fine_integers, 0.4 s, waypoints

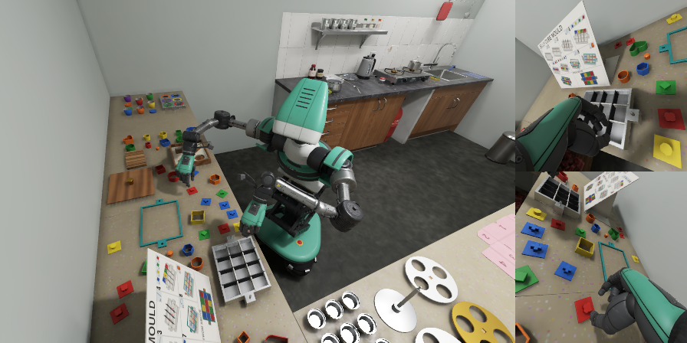R 588 -303 67, -1 0 -100, 85 53 -1, 19, tips 15 23 124, 16 70 125, 6 44 74, -10 40 66, -21 39 59. L 614 113 108, -3 -1 -100, -97 -24 3, 11, tips 15 -34 124, 24 -60 126, 6 -60 126, -10 -40 66, -21 -39 60. Base. Camera 1028 467 854, -60 -48 -64, -67 74 7
58847,-30267,6676,-15244,-27366,160,1898,1497,2282,12419,1562,6985,12494,583,4375,7397,-964,4023,6649,-2148,3889,5928,61443,11316,10776,24484,-19248,-299,1119,1503,-3407,12422,2419,-6033,12576,641,-6019,12567,-1002,-3996,6613,-2112,-3890,5984,0,0,0

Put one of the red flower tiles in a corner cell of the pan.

58809,-30250,6633,-15425,-27315,89,1908,1493,2287,12387,1512,6921,12514,615,4374,7412,-970,4055,6613,-2103,3922,5939,61623,9862,10458,24696,-19403,-111,1122,1501,-3415,12422,2415,-6104,12580,640,-6054,12570,-1006,-3996,6617,-2079,-3893,5993,-33,-24,-8
